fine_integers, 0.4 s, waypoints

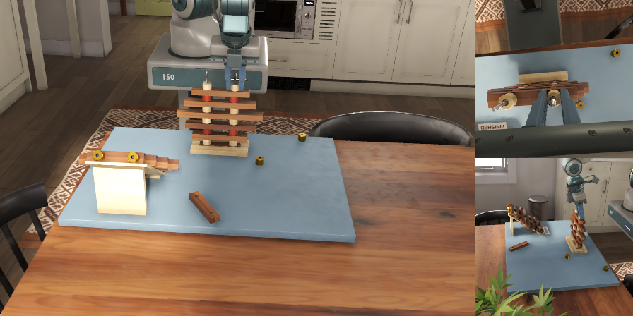R 425 133 957, -26 1 -96, 2 100 0, 19. Camera 1604 166 1402, -88 -2 -48, -3 100 3
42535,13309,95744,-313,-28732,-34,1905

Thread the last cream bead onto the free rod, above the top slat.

42537,13331,95750,-335,-28694,-97,4272
